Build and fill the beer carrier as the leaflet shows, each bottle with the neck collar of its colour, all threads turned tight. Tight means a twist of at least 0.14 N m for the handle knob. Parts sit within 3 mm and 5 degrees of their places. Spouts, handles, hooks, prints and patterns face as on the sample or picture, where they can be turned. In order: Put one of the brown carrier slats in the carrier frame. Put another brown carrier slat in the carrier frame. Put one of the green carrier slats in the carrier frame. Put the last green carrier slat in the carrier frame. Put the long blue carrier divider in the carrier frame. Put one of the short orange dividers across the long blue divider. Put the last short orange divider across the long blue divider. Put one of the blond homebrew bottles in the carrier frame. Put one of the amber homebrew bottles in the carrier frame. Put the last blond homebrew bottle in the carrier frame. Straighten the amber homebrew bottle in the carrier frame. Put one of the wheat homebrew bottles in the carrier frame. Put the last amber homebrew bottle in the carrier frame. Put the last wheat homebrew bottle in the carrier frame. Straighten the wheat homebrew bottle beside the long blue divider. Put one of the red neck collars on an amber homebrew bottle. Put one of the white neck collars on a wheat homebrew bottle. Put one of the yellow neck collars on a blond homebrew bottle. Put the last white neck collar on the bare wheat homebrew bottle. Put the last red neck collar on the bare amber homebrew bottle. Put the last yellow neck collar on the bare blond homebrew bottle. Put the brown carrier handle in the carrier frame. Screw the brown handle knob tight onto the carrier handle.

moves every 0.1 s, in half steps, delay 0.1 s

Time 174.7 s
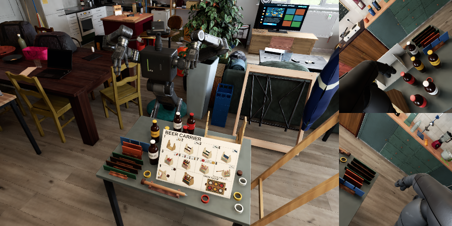C536 R428628539501600500466500406096t515488623i524605624m506606625r490540566l479539560e390612619 L531635555500600500534500594096t515512623i524395624m506394625r490460566l479461560e596616623

B507510518
B513516530
B518522541
B521528551
B525533560
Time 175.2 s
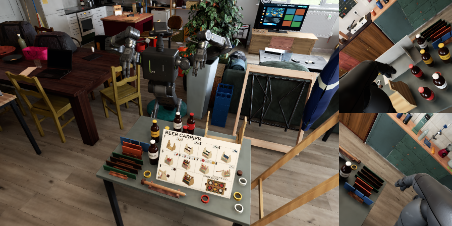C536 R445628527501600500476500403096t515488623i524605624m506606625r490540566l479539560e398612605 L547635553500600500524500597096t515512623i524395624m506394625r490460566l479461560e604617626

B528537567
B529540572
B530543577
B532544580
B532545581
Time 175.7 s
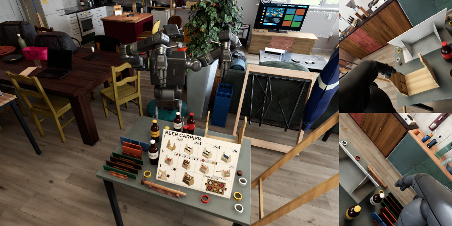C536 R498628503501600500502500400096t515488623i524605624m506606625r490540566l479539560e430612568 L590635554500600500498500600096t515512623i524395624m506394625r490460566l479461560e624617640

B531544579
B531543576
B529539572
B527536566
B524532559
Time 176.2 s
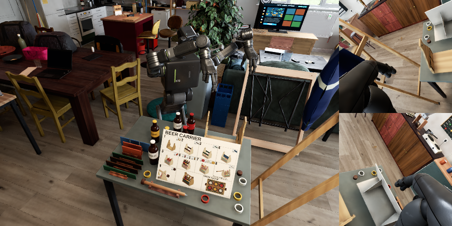C536 R560628494500600500530500404096t515488623i524605624m506606625r490540566l479539560e477612537 L634636569500600500470500595096t515512623i524395624m506394625r490460566l479461560e643617661

B520527549
B516521539
B512515528
B507508516
hold
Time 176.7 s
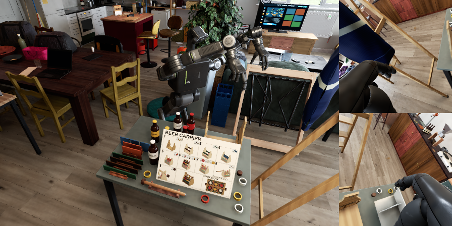C536 R594628496500600500544500410096t515488623i524605624m506606625r490540566l479539560e508612525 L655636581500600500456500590096t515512623i524395624m506394625r490460566l479461560e650616675

hold
hold
hold
hold
hold
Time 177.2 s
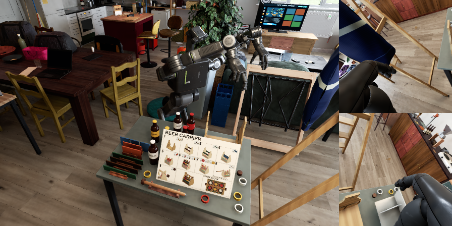C536 R593628496501600500544500410096t515488623i524605624m506606625r490540566l479539560e510612524 L655635582500600500456500590096t515512623i524395624m506394625r490460566l479461560e650616676

hold
hold
hold
hold
hold
